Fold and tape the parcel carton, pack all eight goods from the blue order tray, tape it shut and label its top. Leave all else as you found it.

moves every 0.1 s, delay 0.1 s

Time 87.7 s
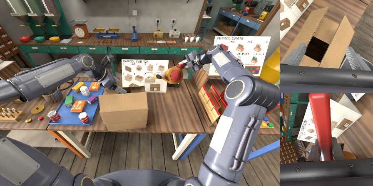C545 R566605420457565562551574457022e575560307 L472607367554579528547500412090e403551281 E500545

R477458496527476483500
R477458495527477482500
R478459494528479481500
R479458492530480481500
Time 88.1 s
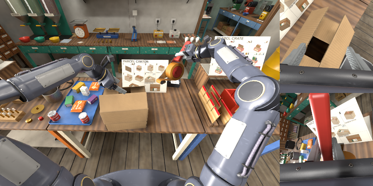C545 R555586419448549570578560516022e578556301 L472607367554579528547500412090e404551281 E500545

R479457491530482480500
R480457491530484480500
R479457490531485479500 L500499499
R482460490529487480500
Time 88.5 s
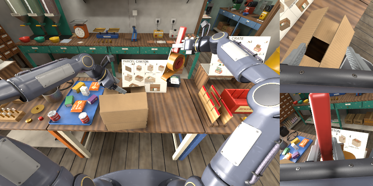C545 R547571417443535574582525552022e580553295 L472607367554579528547500412090e403551281 E500545

R489473493519492487500
hold
R499498499 L500500499
R500499498501500500500
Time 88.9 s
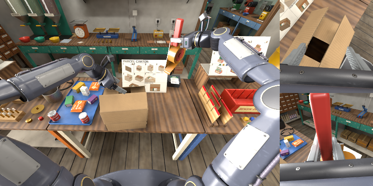C545 R542560415439526575576493564022e582552292 L472607367554579528547500412090e404551281 E500545

hold
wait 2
R500498499
L499499499
hold
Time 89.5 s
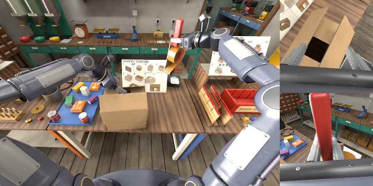C545 R542560415439525575576493564022e582552292 L472607367554579528547500412090e404551281 E500545

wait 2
B500502499
B499507495
B497515490
B496524485
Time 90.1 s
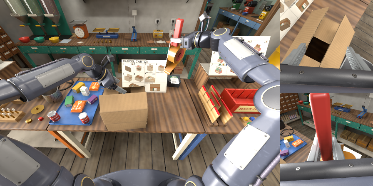C545 R542560415439525575576493564022e581552292 L472607367554579528547500412090e403551281 E500545

B495532480
B494540474
L498500499 B493546470
B492551467
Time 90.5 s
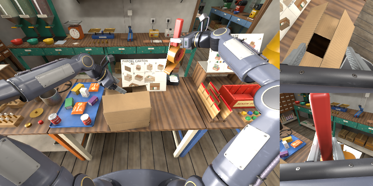C545 R542560415439525575576493564022e581552292 L471607367554579528547500412090e403551281 E500545

B491556463
B491562459
B491566457
B490570455
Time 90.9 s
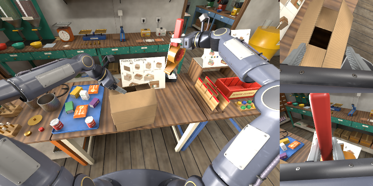C545 R542560415439525575576493564022e581552292 L472607367554579528547500412090e403551282 E500545

B490570455
B490572453
B490570454
B490571454
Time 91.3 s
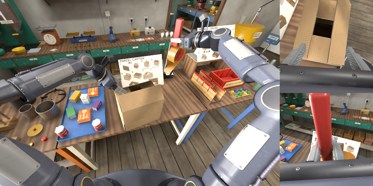C545 R542560415439525575576493564022e582552292 L472607367554579528547500412090e404551282 E500545

B491568456
B491564459
B491562460
B492556463
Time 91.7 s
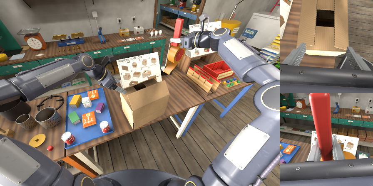C545 R542560415439525575576493564022e582552292 L472607367554579528547500412090e403551282 E500545

B492551466
B493544471
B494537477
B496530481
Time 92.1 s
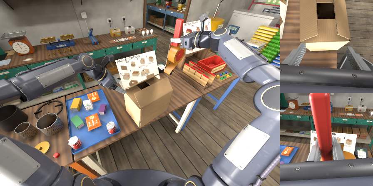C545 R543560415439525575576493564022e581552291 L472607367554579528547500412090e402551282 E500545

B497522486
B498513491
B499505496
hold
